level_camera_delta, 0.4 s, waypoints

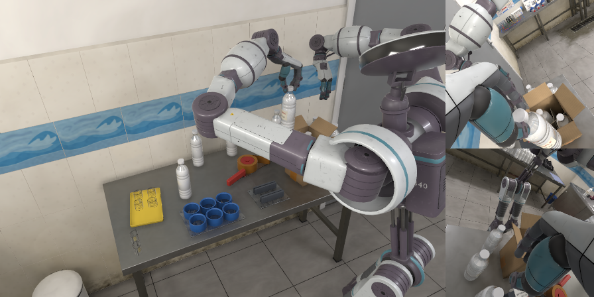R 475 778 1633, 1 100 0, -5 0 -100, 29, tips 21 33 153, 29 82 154, 6 82 155. L 261 629 1407, 2 100 0, -87 2 -48, 19, tips 21 -35 153, 30 -76 155, 5 -71 154. Base. Camera 1942, -3 55 83, 100 5 0

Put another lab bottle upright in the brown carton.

R500500500500500500499t500500500i500500500 L572501542501512500485t503474491i499518493m501508496 B500500500
